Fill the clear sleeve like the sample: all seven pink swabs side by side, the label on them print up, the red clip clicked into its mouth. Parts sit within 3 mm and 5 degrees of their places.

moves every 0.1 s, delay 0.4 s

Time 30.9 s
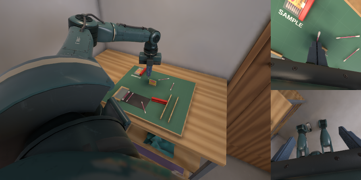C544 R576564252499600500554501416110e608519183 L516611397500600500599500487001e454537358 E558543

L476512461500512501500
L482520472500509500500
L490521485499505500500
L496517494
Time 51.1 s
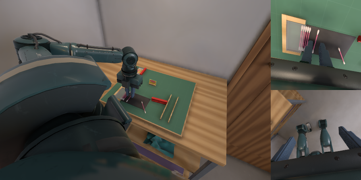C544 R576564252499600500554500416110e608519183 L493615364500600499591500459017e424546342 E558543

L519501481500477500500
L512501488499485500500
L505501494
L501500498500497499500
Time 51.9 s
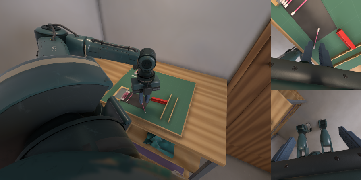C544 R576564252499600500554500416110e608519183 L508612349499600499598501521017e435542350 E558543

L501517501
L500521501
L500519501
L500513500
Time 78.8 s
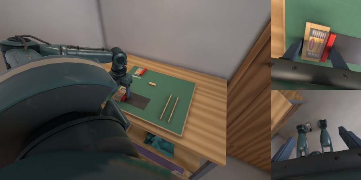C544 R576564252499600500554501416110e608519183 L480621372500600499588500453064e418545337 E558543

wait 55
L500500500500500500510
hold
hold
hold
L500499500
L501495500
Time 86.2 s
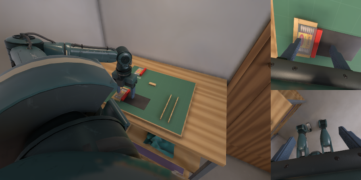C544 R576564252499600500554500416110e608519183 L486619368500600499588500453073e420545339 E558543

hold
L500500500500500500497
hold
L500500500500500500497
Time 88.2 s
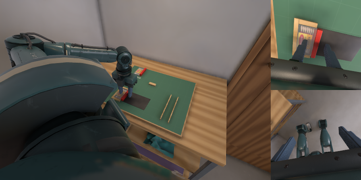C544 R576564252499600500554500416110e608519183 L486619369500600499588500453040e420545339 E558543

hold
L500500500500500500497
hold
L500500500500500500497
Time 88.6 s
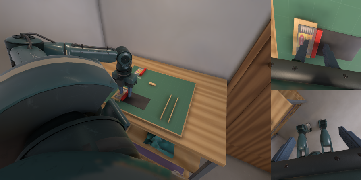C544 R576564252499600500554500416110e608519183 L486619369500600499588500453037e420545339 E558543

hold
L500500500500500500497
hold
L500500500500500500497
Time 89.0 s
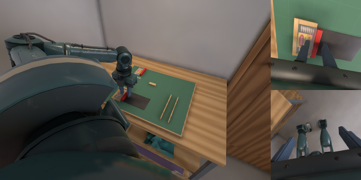C544 R576564252499600500554500416110e608519183 L486619369500600499588500453031e420545339 E558543

hold
L500500500500500500497
hold
L500500500500500500497
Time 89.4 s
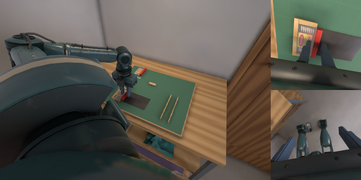C544 R576564252499600500554500416110e608519183 L486619369500600499588500453022e420545339 E558543

hold
L500500500500500500497
hold
L500500500500500500497
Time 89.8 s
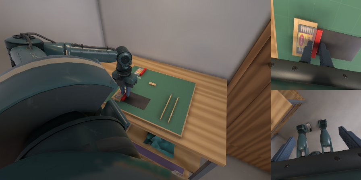C544 R576564252499600500554500416110e608519183 L486619369500600499588500453019e420545339 E558543

hold
L500500500500500500497
hold
hold
L501500500
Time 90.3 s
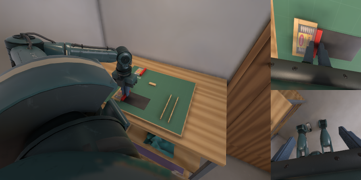C544 R576564252499600500554500416110e608519183 L486619369500600499588500453011e420545339 E558543

hold
L502500500
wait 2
L501500499500500500540
L501500499500500500540
L501500500500500500540
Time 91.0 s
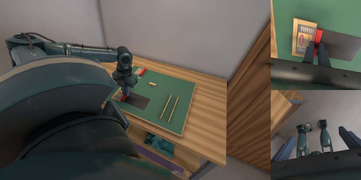C544 R576564252499600500554500416110e608519183 L486619369499600499588500453011e420544340 E558543

L500500500500500500540
L500500500500500500540
L500500500500500500539
hold
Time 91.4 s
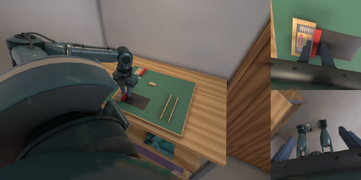C544 R576564252499600500554501416110e608519183 L486619368499600499588500453029e420544340 E558543

hold
hold
hold
hold
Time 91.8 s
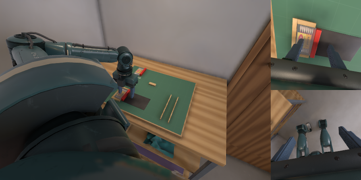C544 R576564252499600500554500416110e608519183 L487619368499600499588500453069e421544340 E558543

hold
L500499500
L500496500
L499490500
L499482500
L499474500
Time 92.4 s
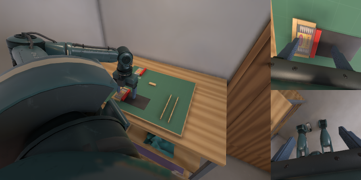C544 R576564252499600500554500416110e608519183 L487619368499600499588500453081e421544340 E558543

L497468500e494504494
L495465500e493506493
L492463500
L491462500
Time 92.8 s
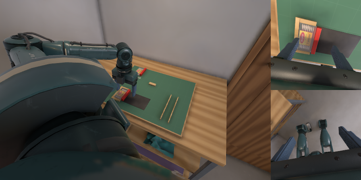C544 R576564252499600500554500416110e608519183 L486612368499600499588500453081e419545339 E558543

L491465500
L492470500
L494479500
L497487500
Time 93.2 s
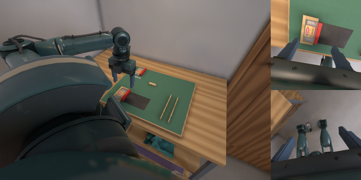C544 R576564252499600500554500416110e608519183 L483597368500600499588500453081e417546336 E558543

L499494500
hold
hold
hold
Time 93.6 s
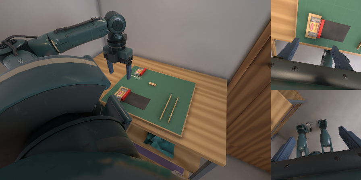C544 R576564252499600500554500416110e608519183 L481587368500600499588500453081e416547335 E558543

hold
hold
hold
hold
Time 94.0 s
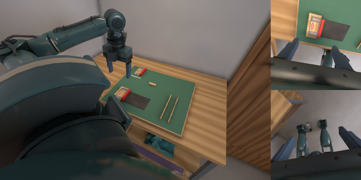C544 R576564252499600500554500416110e608519183 L481587368499600499588500453081e416546335 E558543

hold
hold
hold
hold
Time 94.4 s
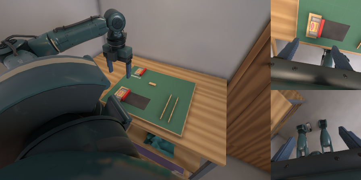C544 R576564252499600500554500416110e608519183 L481587368499600499588500453081e416546335 E558543

done
